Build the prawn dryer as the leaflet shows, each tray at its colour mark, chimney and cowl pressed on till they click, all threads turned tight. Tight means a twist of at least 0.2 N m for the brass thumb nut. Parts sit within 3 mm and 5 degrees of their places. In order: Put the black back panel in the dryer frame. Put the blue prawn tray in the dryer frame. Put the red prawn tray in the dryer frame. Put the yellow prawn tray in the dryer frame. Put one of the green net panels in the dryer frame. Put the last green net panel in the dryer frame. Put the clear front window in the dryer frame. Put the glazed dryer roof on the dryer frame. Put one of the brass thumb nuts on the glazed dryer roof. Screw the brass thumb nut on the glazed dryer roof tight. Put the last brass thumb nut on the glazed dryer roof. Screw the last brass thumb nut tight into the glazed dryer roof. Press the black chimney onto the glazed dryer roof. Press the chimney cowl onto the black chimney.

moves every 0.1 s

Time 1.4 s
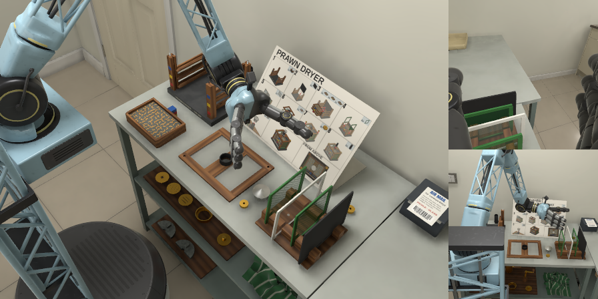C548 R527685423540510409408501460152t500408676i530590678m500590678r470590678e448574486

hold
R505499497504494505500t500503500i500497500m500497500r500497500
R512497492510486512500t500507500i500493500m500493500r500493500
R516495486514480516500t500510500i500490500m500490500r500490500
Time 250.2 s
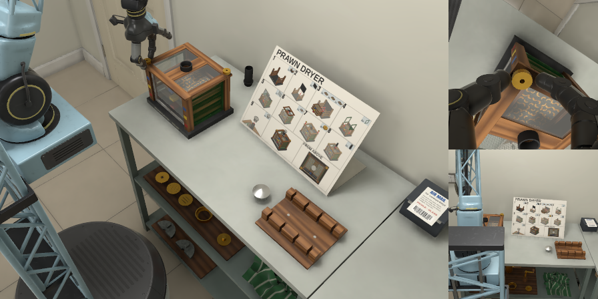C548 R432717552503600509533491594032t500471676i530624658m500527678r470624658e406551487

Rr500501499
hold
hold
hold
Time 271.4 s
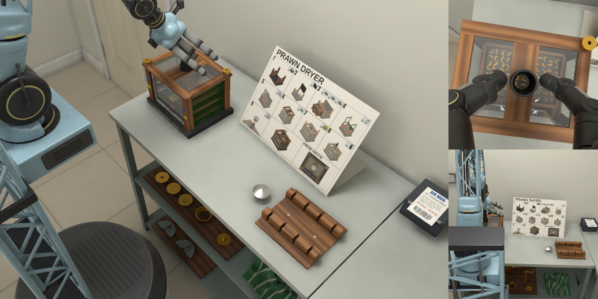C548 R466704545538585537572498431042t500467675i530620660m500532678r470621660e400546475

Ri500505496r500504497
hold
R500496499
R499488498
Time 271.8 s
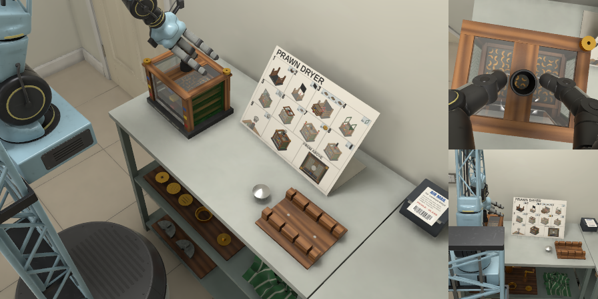C548 R466704544537585537572498431042t500467675i530624657m500532678r470624658e399546474

R498480497r500502498
R498476497r500502498
R504476490500503500500t500496500m500504500
R514474475501508501500t500492500m500507500
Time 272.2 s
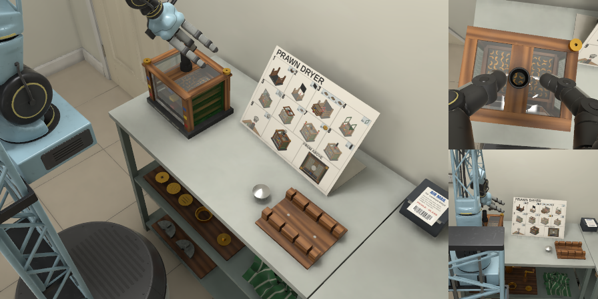C548 R466695542538585536571498430043t500466675i530624657m500532678r470623659e390543469

R522476462502511502500t500489500m500510500r500503497
R525486457502512502500t500489500m500510500
R525499459501512501500
R522506466500511501500
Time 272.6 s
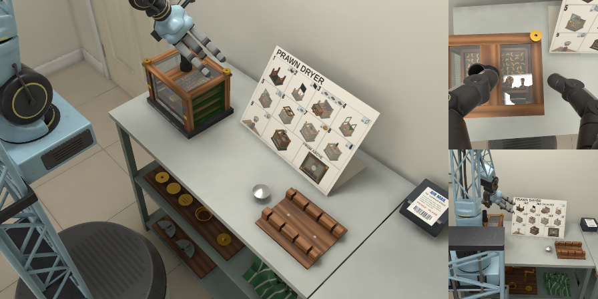C548 R476688525542585532558502418066t500454675i530624657m500544678r470622659e385541460

R516508474500508500500
R512509480500506500500
R510510484500505500500
R510509485500505500500
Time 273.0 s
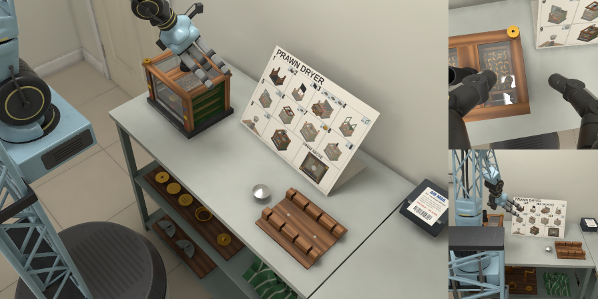C548 R481692517544585528550502414068t500453675i530624657m500544678r470622659e389542460

R510509484500505499500
R509508484500505500500
R511510481501505500500
R513512477501507500500
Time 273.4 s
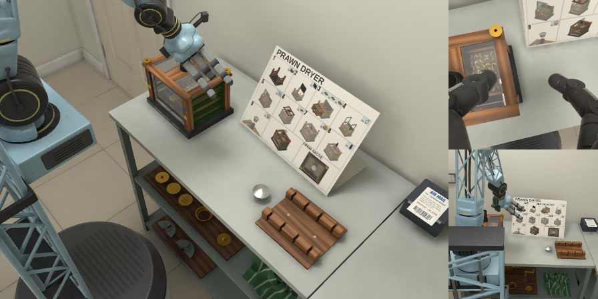C548 R484694511546585526545503411068t500453675i530624657m500544678r470622659e393542459

R517516470501509500500e522504496
R520518467501510500500e524505499
R523521462501511500500e529507499
R527524455501514500500e535509497
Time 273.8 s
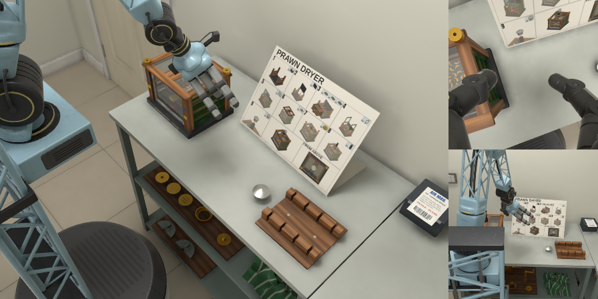C548 R494703496549585520531504405068t500453675i530624657m500544678r470622659e403544458

R531527449502516500500e540512495
R532528447502516499500e542514494
R531527448501516499500e542516492
R531527448501516500500e541517491
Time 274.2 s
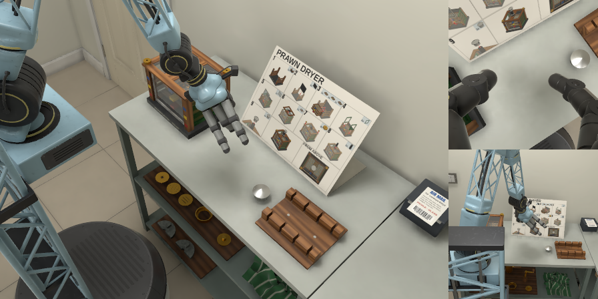C548 R507714475552585511509507401068t500453675i530624657m500544678r470622659e421550454

R531529449500517500500e543521494
R530533451499517500500e545524499
R528539456498518499500e548529509
R526544459496518499500
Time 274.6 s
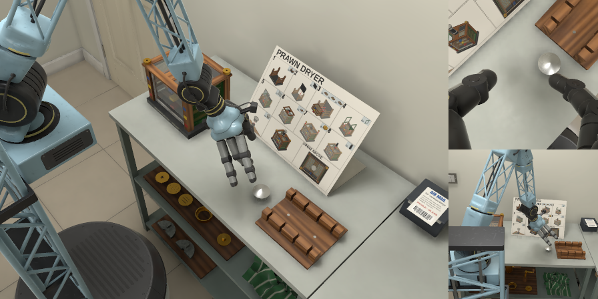C548 R519729455553585498485507401068t500453675i530624657m500544678r470622659e440560452

R524548463494518499500
R522549467493518500500e550544524
R515537477495513500500e537535513
R506518489497507499500e517517507
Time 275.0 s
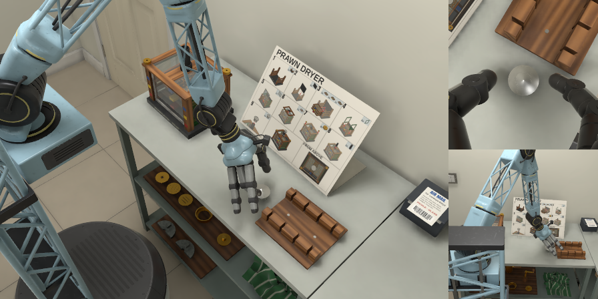C548 R527746442550584482464501407068t500453675i530624657m500544678r470622659e459576459

R500502498498502499500e503504505
Re500501504
hold
hold
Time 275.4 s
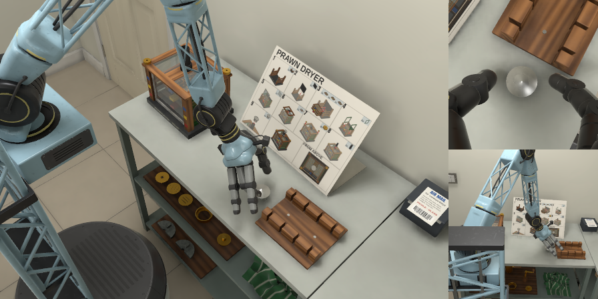C548 R527746442551584480464500407068t500453675i530624657m500544678r470622659e460577460

R500507501
R500517501
R501525501
R501524501
